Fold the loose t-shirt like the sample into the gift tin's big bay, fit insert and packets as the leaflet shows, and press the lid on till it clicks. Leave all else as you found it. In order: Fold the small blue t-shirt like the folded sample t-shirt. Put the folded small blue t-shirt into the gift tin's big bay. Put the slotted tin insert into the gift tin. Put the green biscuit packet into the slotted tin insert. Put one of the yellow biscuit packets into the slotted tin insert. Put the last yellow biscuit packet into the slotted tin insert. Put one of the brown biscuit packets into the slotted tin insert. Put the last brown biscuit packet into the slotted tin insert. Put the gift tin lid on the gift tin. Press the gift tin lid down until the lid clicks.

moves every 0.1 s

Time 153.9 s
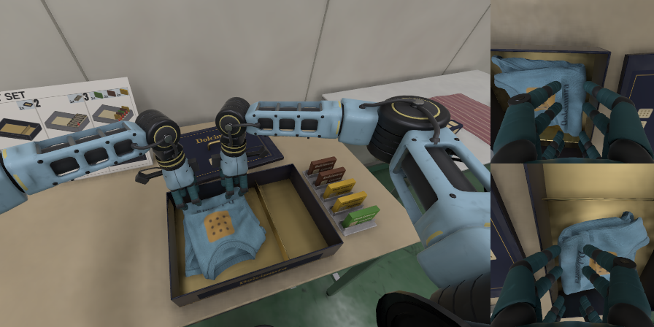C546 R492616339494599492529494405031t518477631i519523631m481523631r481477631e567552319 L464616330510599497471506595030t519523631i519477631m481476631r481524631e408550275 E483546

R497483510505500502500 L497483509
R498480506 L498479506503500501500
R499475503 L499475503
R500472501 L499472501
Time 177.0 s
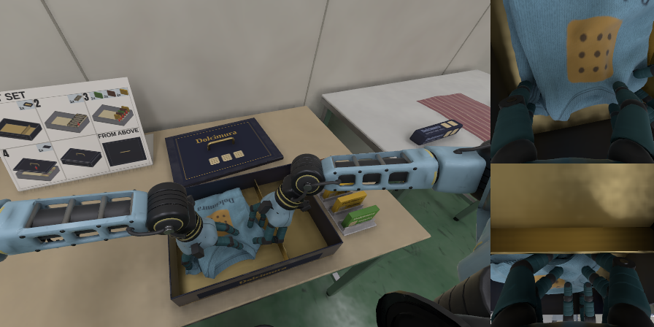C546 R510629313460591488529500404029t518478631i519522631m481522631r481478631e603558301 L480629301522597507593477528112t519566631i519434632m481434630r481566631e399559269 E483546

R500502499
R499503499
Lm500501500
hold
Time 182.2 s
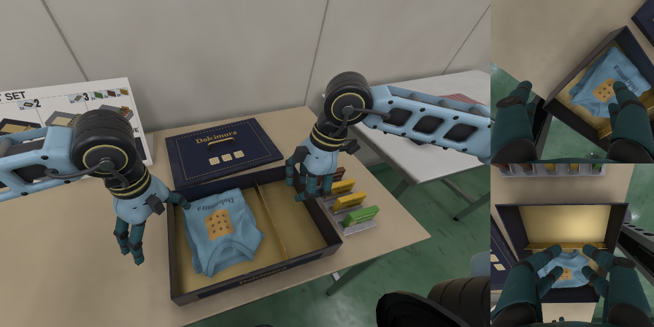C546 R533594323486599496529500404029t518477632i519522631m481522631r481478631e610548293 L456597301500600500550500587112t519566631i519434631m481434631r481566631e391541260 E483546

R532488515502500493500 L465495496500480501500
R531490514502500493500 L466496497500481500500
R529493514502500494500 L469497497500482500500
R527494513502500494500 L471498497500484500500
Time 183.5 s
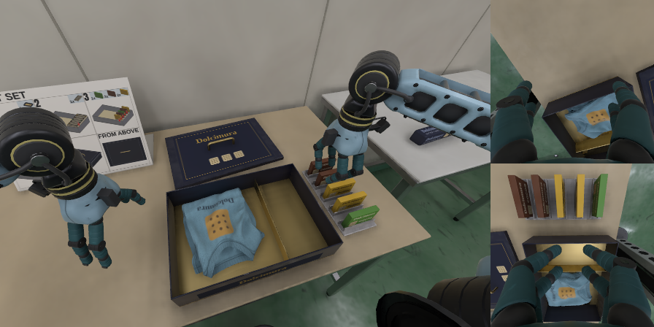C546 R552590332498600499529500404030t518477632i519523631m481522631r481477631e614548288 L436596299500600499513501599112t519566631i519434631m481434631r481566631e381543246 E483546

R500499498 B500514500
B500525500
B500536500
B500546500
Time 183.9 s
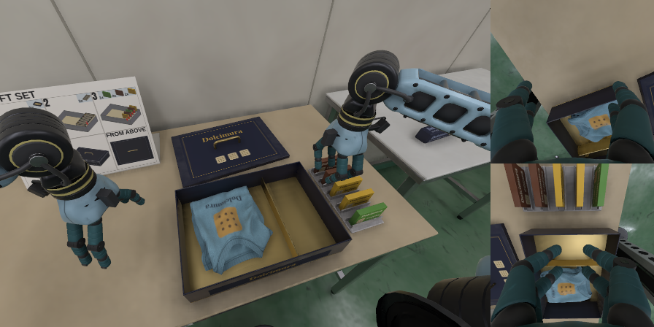C546 R551590332498600499529500404030t518477632i519523631m481522631r481477631e612548288 L435596299499600499513501599112t519566631i519434631m481434631r481566631e380543245 E483546

B501554500
B501560500
B501565500
B500569500
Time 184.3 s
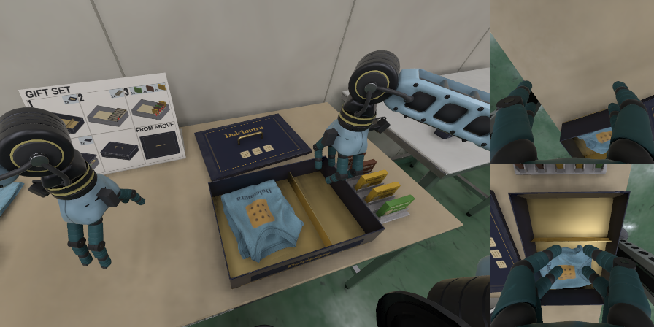C546 R552590332498600499529500404030t518477632i519523631m481522631r481477631e610548287 L436596299500600499513501599112t519566631i519434631m481434631r481566631e378543245 E483546

B500570501
B500570501
B501567500
B501563500
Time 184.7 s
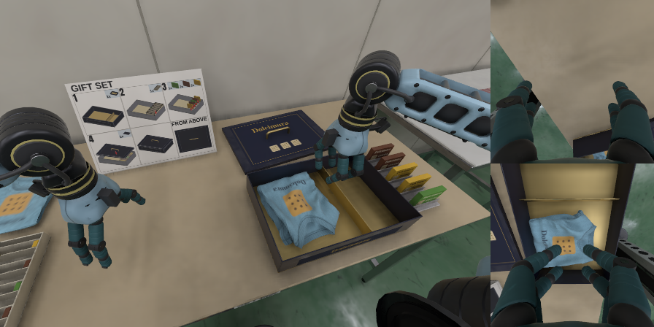C546 R552590332499600500529500404030t518477632i519523631m481522631r481477631e614548288 L436596299500600499513501599112t519566631i519434631m481434631r481566631e382543246 E483546

B500556500
B500549500
R502500499500500500500 B500540500
B500530500
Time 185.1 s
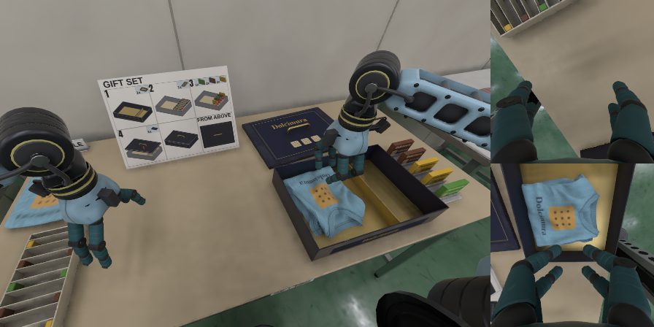C546 R552590332499600500529500404030t518477632i519523631m481522631r481477631e615548288 L436596299500600499513501599112t519566631i519434631m481434631r481566631e382543246 E483546

B500519500
hold
hold
hold
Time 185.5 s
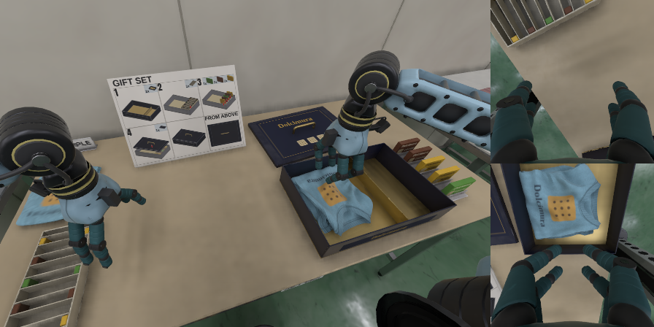C546 R553590332499600499529500404030t518477632i519523631m481522631r481477631e615548289 L437596299500600499513501599112t519566631i519434631m481434631r481566631e383543246 E483546

hold
hold
hold
L493503496500498500500t500497501i500504502m500505502r500496502
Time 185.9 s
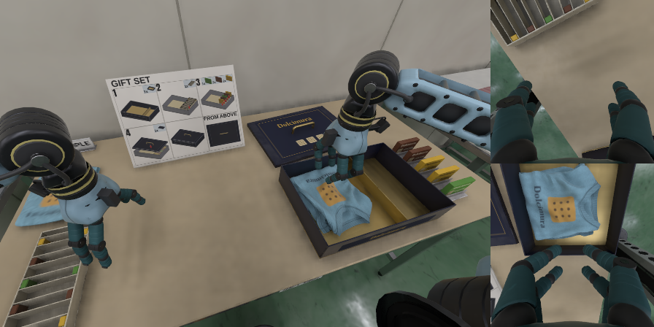C546 R552590332499600499529500404030t518477632i519523631m481522631r481477631e614548288 L436596299500600499513501599112t519566631i519434631m481434631r481566631e382543246 E483546

L487506493500496500500t500492503i500512504m500513504r500488504
L479509489500494500500t500495501i500507502m500508502r500493502
L473512487500493500500t500487503i500520504m500520504r500480504
L467514484500491500500t500500498i500498497m500497497r500502497
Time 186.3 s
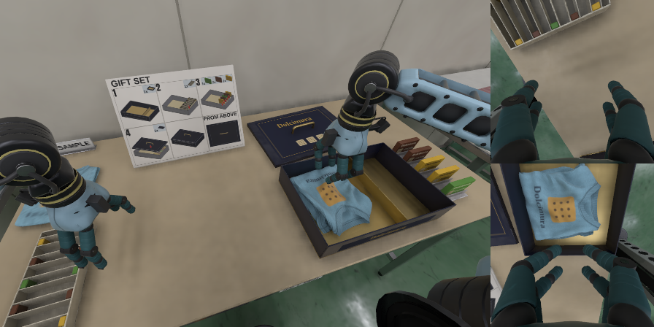C546 R552590332499600499529500404030t518477632i519523631m481522631r481477631e614548288 L430598297500600499508501600099t519559633i519444634m481445634r481556634e379544240 E483546

L463517482500490500500t500501498m500497497r500504497
L460518481500489500500t500503497i500492496r500507496
L458519480500488500500t500499499i500498498m500499498r500501498
L457519480500488501500t500497499i500502499r500498499
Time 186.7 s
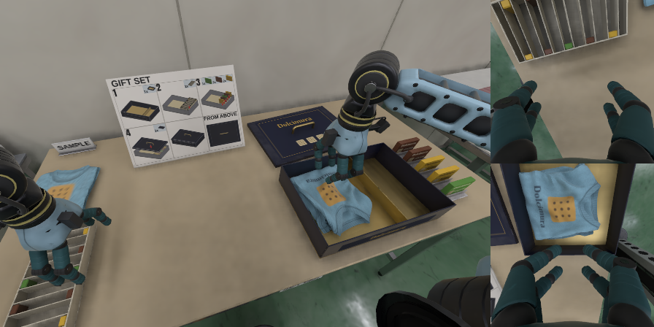C546 R552590332499600499529500404030t518477632i519523631m481522631r481477631e614548288 L418604291501600499495501600101t519558631i519441632m481443631r481558632e375548227 E483546

L457519479501488501500t500496500i500503500m500504500r500496500
L458519480501488501500t500496500i500504500r500496500
L459518480500489501500t500495500i500504500m500505500r500496500
L463517482500490500500r500496500
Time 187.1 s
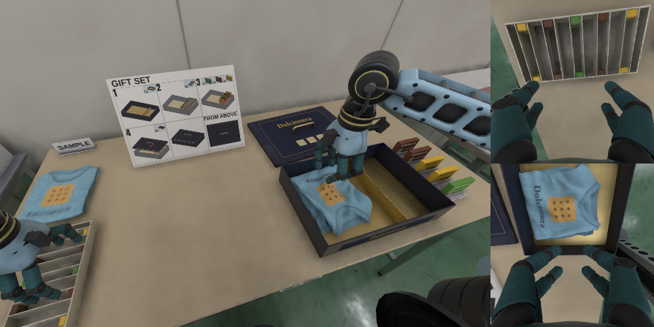C546 R552590332499600499529500404030t518477632i519523631m481522631r481477631e614548289 L403611285501600500482500598092t519553631i519445631m481446631r481554631e374552214 E483546

L466515484500491500500t500497500i500504500m500504500r500496500
L472512487500492501500t500497500i500504500m500505500r500495500
L478510489500493501500t500490501i500515501m500515501r500485501
L486506493t500499500i500502500m500501500r500499500
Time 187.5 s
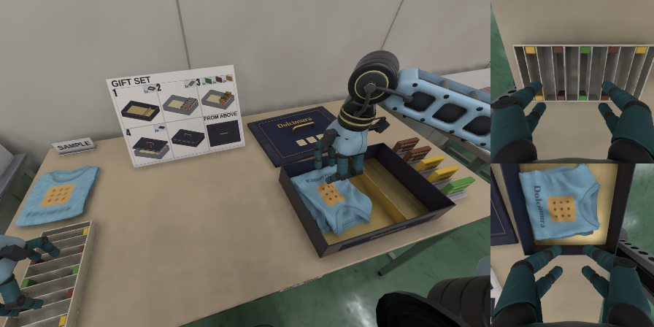C546 R552590332499600499529500404030t518477632i519523631m481522631r481477631e614548289 L393615280500600500472500596081t519548631i519451632m481453631r481548631e375553206 E483546

Lt500502500m500497500
hold
hold
hold
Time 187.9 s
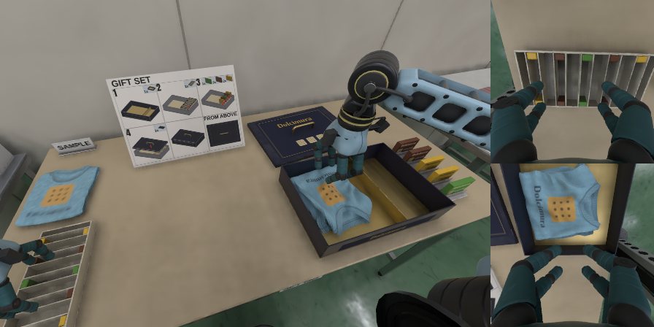C546 R552590332499600499529500404030t518477632i519523631m481522631r481477631e614548289 L391616280500600500470500596083t519550631i519451632m481450631r481549631e375553205 E483546

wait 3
L501499499
hold
hold
L501503500
L500506500
L500510500
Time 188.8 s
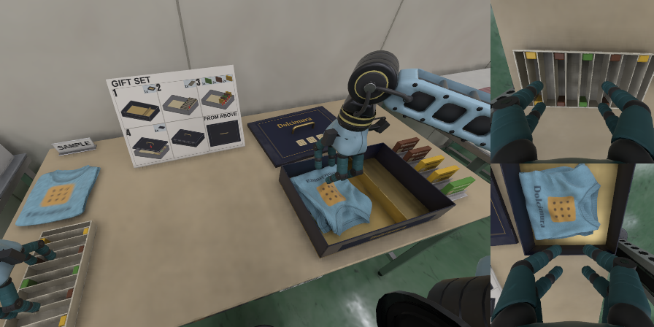C546 R552590332499600499529500404030t518477632i519523631m481522631r481477631e614548289 L391617280500600500470500596083t519550631i519451631m481450631r481549631e375553205 E483546

L499513499500501500500
L499514499
L499514499
L500513500
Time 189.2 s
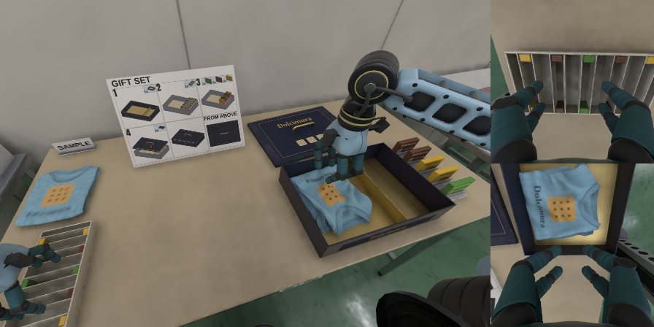C546 R552590332499600499529500404030t518477632i519523631m481522631r481477631e614548289 L391622280500600500471500596083t519550631i519451631m481450631r481549631e375553206 E483546

L499511500500501500500
hold
L500503499
hold
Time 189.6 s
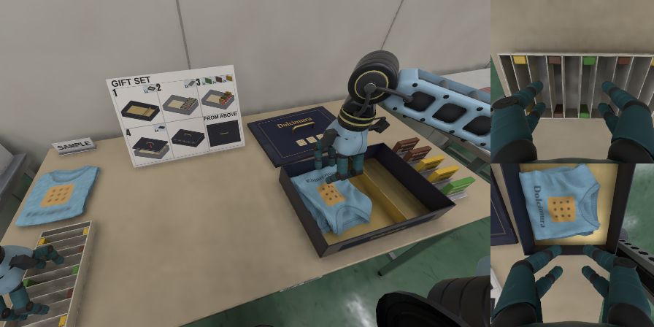C546 R552590332499600499529500404030t518477632i519523631m481522631r481477631e614548289 L391625280500600500472500596083t519550631i519451631m481450631r481549631e375554207 E483546

hold
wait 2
L500502499
L500504499
L500506499
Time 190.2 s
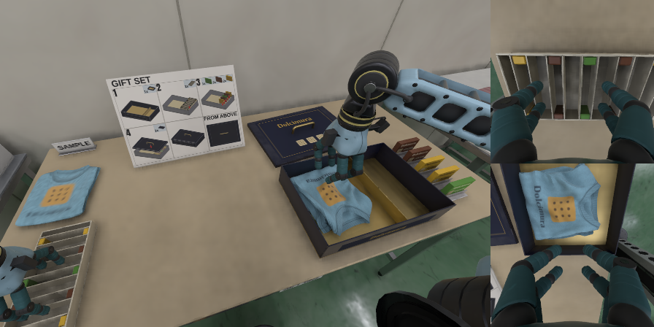C546 R552590332499600499529500404030t518477632i519523631m481522631r481477631e614548289 L391625280500600500472500596083t519550631i519451631m481450631r481549631e375554207 E483546

L500507499
L500507499
L500507499
L500507499
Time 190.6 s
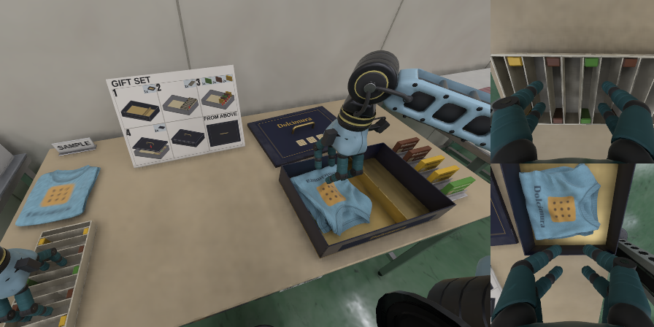C546 R552590332499600499529500404030t518477632i519523631m481522631r481477631e614548289 L391628280500600500472500596083t519550631i519451631m481450631r481549631e375554207 E483546

L500507499
L500507500
L500507500
L500507499
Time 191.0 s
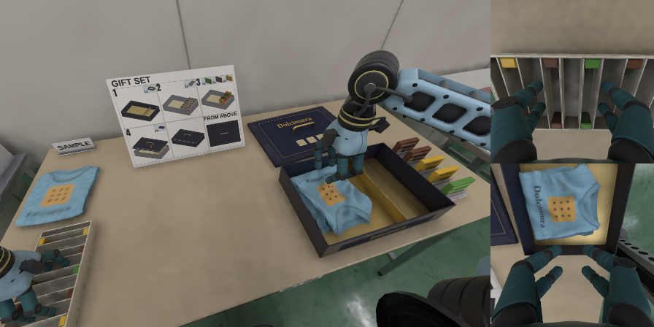C546 R552590332499600499529500404030t518477632i519523631m481522631r481477631e614548289 L391631280500600500472500596083t519550631i519451631m481450631r481549631e375555208 E483546

hold
L501503499
hold
hold
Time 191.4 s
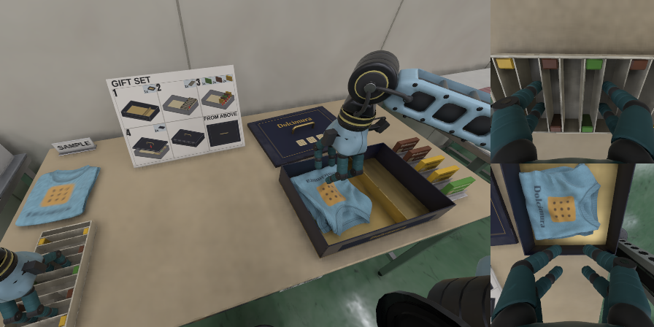C546 R552590332499600499529500404030t518477632i519523631m481522631r481477631e614548289 L391632280500600500472500596083t519550631i519451631m481450631r481549631e375555208 E483546

L500499499
hold
Lt500496500i500504500m500504500r500496500
hold
Lt500496500r500496500
Lt500496500i500504500m500504500r500496500
Lt500496500i500504500m500504500r500496500
Lt500496500i500504500m500504500r500496500
Lt500496500i500499500m500504500r500496500
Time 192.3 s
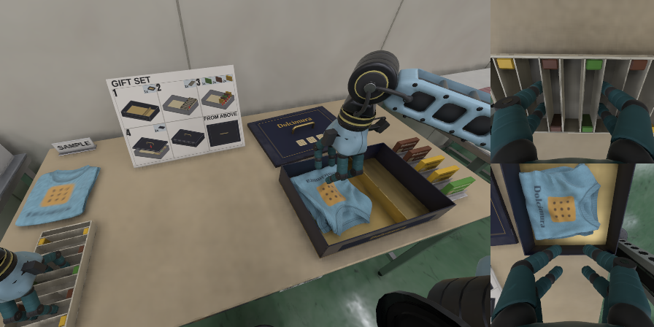C546 R552590332499600499529500404030t518477632i519523631m481522631r481477631e614548289 L391632280500600500472500596072t519543631i519455631m481455631r481543631e375555208 E483546

Lt500499500i500502500m500502500r500497500
Lt500493500i500512500m500512500r500488500
Lt500487499i500523498m500522498r500479498
Lt500484498i500527497m500526497r500475497
Li500525497
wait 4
L501492499
L501483500
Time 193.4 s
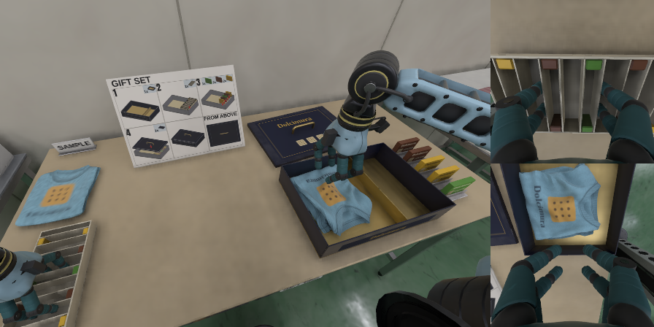C546 R552590332499600499529500404030t518477632i519523631m481522631r481477631e614548289 L391631280500600500472500596068t519541631i519457631m481457631r481542631e375555208 E483546

L502475500
L504471500
L507469501501500501500
L512470503
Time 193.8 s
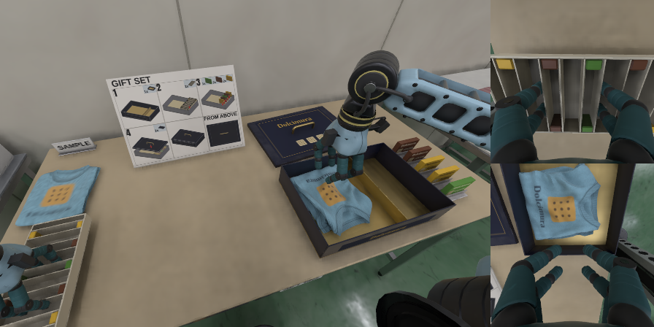C546 R552590332499600499529500404030t518477632i519523631m481522631r481477631e614548289 L392622280500600500472500596068t519541631i519457631m481457631r481542631e375554206 E483546

L520470505
L530471508
Re500500500 L541472511e497492526
L550474513e499491535
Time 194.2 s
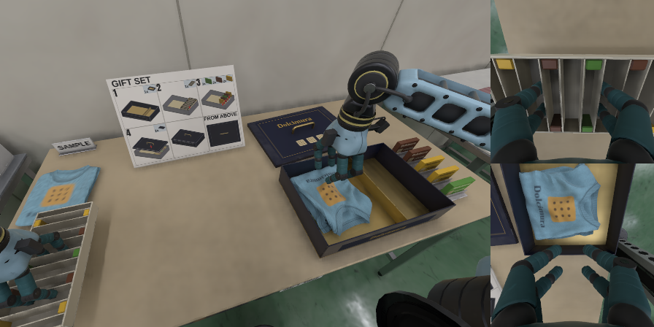C546 R552590332499600499529500404030t518477632i519523631m481522631r481477631e614549289 L402612283499600501472499596068t519541631i519457631m481457631r481542631e375553210 E483546

L556478515e500487543
L559482515e503489550
L559488516
L558493515500500499500
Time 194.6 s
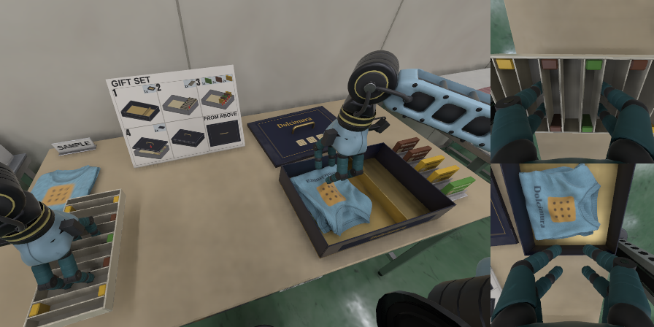C546 R552590332499600499529500404030t518477632i519523631m481522631r481477631e614549289 L421606289499600500472499596068t519541631i519457631m481457631r481542631e375549226 E483546

L557497515
L557498515
L558498516
L558498516e526493554
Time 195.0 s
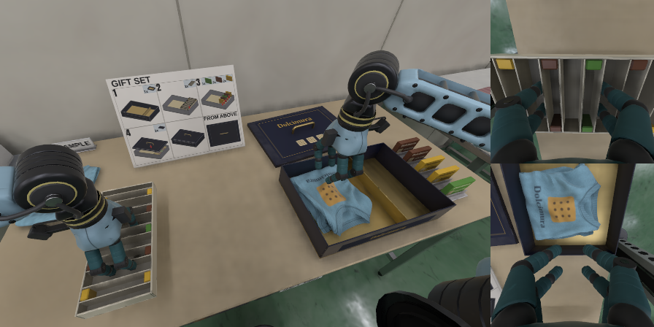C546 R552590332499600499529500404030t518477632i519523631m481522631r481477631e614549289 L440605294499600500472500596068t519541631i519457631m481457631r481542631e380547244 E483546

L557498516e529493551
L557498516e533495549
L556499515e536497546
L554499515e540497543
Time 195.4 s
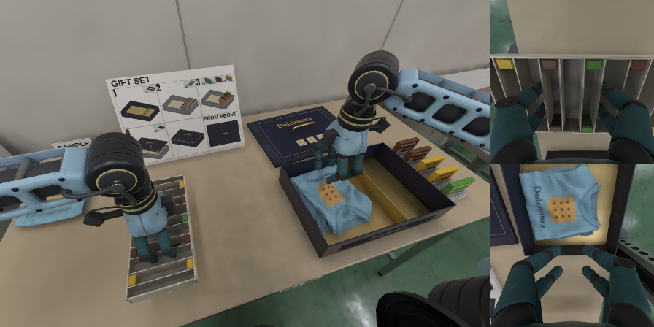C546 R552590332499600499529500404030t518477632i519523631m481522631r481477631e614549288 L457605299499600500472500596068t519541631i519457631m481457631r481542631e391545261 E483546

L552499514
L550499514501499499500
L547499513
L544500512
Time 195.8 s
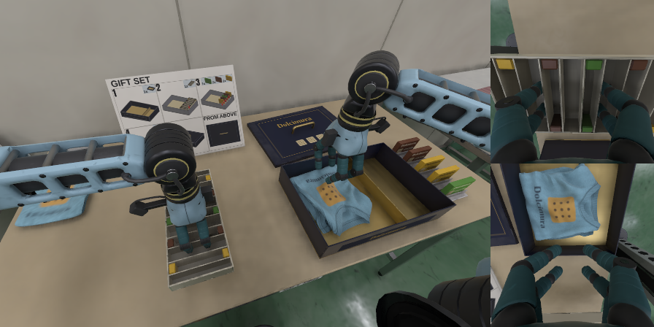C546 R552590332499600499529500404030t518477632i519523631m481522631r481477631e613549288 L473605304499600500471500596068t519541631i519457631m481457631r481542631e404544273 E483546

L539500511
L535500510
L530499509
L525499507
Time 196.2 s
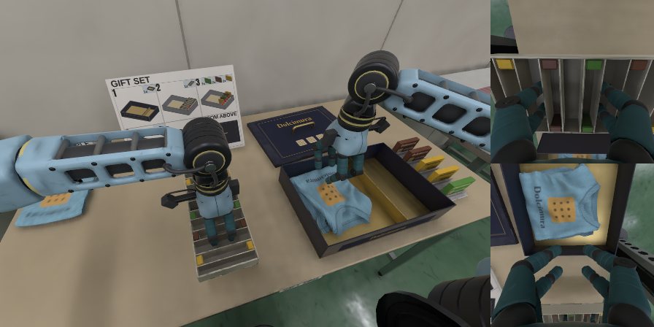C546 R552590332499600499529500404030t518477632i519523631m481522631r481477631e613549288 L487605308499600500471500596068t519541631i519457631m481457631r481542631e415544279 E483546

L516499504
hold
hold
L500499499
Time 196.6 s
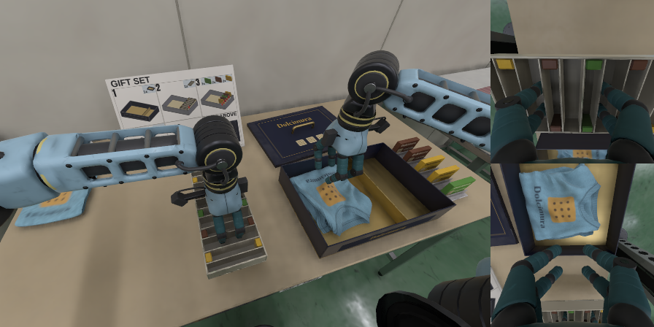C546 R552590332499600499529500404030t518477632i519523631m481522631r481477631e613549288 L490605309499600500471499596068t519541631i519457631m481457631r481542631e419544280 E483546

hold
hold
B500498500
B500494500
B500488500
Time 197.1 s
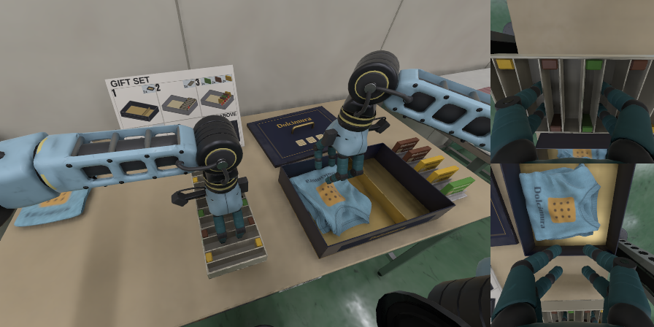C546 R552590332499600499529500404030t518477632i519523631m481522631r481477631e614549288 L490605309500600501471499596068t519541631i519457631m481457631r481542631e420544281 E483546

L501500499 B500481500
B500474500
B500468500
B500462500
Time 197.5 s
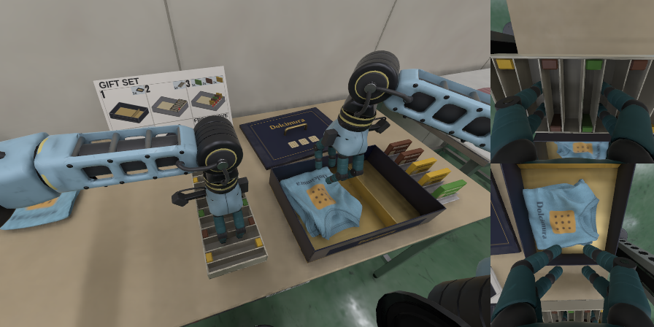C546 R552590332499600499529500404030t518477632i519523631m481522631r481477631e616549289 L490605309500600501471499596068t519541631i519457631m481457631r481542631e421545281 E483546

B500457500
B500452500
B499447499
B499443499
